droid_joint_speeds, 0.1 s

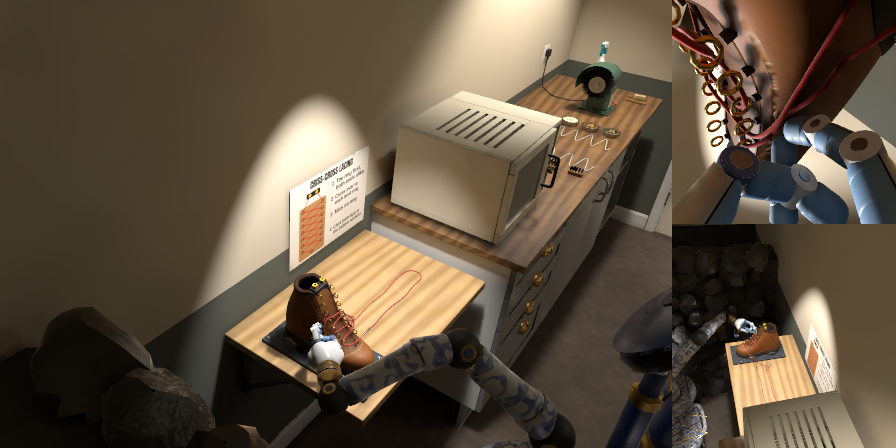R joints -7 46 44 74 -112 103 19, 676 96 940, 60 -80 -9, 80 60 0, 14, tips 0 27 99, 7 4 146, -8 4 147. Torso joints 256. Base. Camera 121 1125 2038, 38 -75 -54, -87 -48 5

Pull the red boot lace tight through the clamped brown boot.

[0.01, 0.00, 0.00, 0.01, 0.00, -0.01, 0.00, 0.91, 0.000, -0.002, 0.011, 0.000, 0.000, 0.000, 0.000, 0.000, 0.000, 0.000, 0.000, 0.000, 0.00]
